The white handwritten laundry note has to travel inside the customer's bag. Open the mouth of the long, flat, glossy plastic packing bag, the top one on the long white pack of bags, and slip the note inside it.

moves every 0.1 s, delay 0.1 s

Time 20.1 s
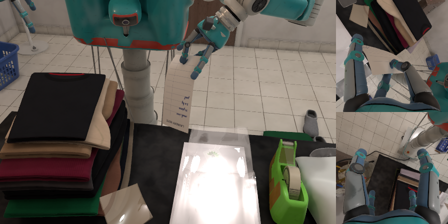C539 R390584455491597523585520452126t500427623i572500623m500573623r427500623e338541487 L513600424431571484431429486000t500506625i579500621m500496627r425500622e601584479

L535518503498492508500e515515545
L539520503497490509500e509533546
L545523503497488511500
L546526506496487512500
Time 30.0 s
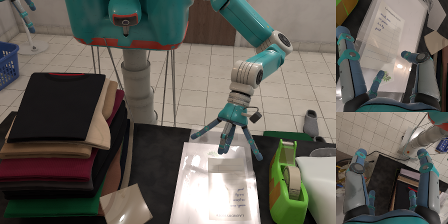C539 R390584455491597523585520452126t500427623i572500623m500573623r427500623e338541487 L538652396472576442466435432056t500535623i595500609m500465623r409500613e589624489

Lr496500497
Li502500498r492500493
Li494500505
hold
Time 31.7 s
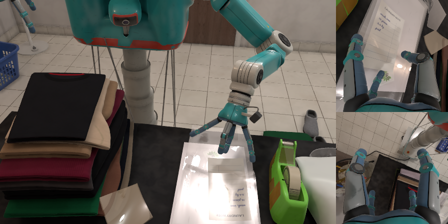C539 R390584455491597523585520452126t500427623i572500623m500573623r427500623e338541487 L538652396472576442466436432056t500535623i578500621m500465623r404500608e589624488

L519504491500491500500i497500501
L519504491500491500500
L516505493500492501500i497500501
L512507496500494500500i497500501
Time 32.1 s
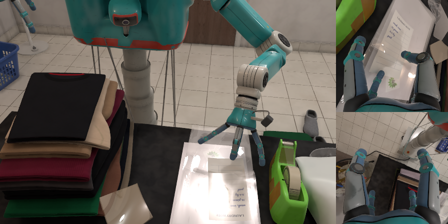C539 R390584455491597523585520452126t500427623i572500623m500573623r427500623e338541487 L545654392479577439474436428056t500535623i574500622m500465623r404500608e589624489

L506509498i497500501
L501509499i497500501
L498505493500500500500
L497501485i498500500
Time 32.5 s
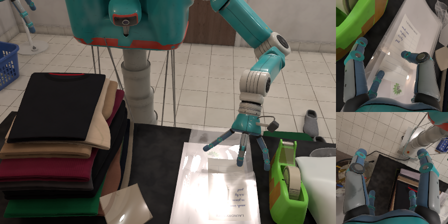C539 R390584455491597523585520452126t500427623i572500623m500573623r427500623e338541487 L549658391482577438478436427056t500535623i571500623m500465623r404500608e588626489

L495500481
L495500481i498500500
L495499482i497500500
L495499482
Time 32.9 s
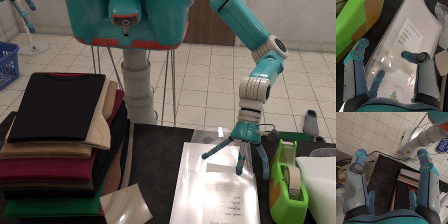C539 R390584455491597523585520452126t500427623i572500623m500573623r427500623e338541487 L547659383482577438478436427055t500535623i568500624m500467623r404500608e584626483

L494499483i497500500
L493499484i497500501
L492499485i496500501
L492499486
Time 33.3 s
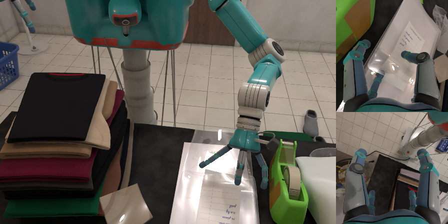C539 R390584455491597523585520452126t500427623i572500623m500573623r427500623e338541487 L545659376482577438478436427055t500535623i565500624m500467623r404500608e580625476

L492499486i498500500
L493498486i498500500
L495494491
L498490498i498500500
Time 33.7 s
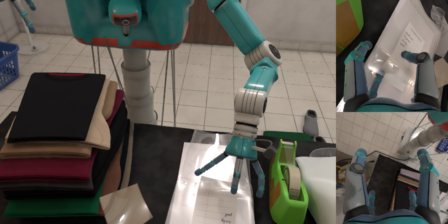C539 R390584455491597523585520452126t500427623i572500623m500573623r427500623e338541487 L542659369482577438478436426055t500535623i561500625m500467623r404500608e575625470

L501487503
L502487507
L502490515i498500500
L503493522
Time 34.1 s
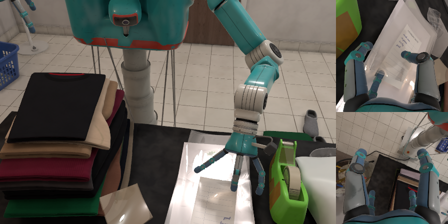C539 R390584455491597523585520452126t500427623i572500623m500573623r427500623e338541487 L541654370482576438478436427056t500535623i560500625m500466623r404500608e576623470

L504495526
L503493527i498500500
L500482525
L496470523e510495508
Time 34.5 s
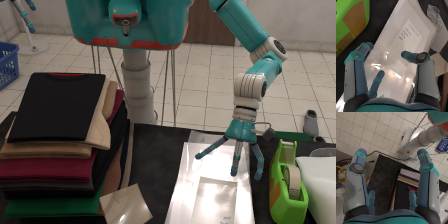C539 R390584455491597523585520452126t500427623i572500623m500573623r427500623e338541487 L542652380482576438478436427056t500535623i558500625m500466623r404500608e582624478

L493461521i499500499
L491457521
L490455520i498500499
L490459519i497500500
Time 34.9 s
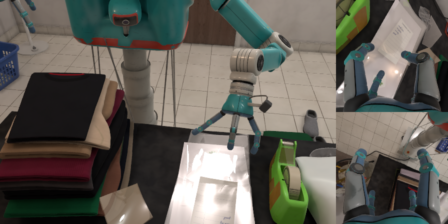C539 R390584455491597523585520452126t500427623i572500623m500573623r427500623e338541487 L539637389482576438478435427056t500535623i556500624m500466623r404500608e586620479

L494474512i497500500
Li497500500
hold
hold
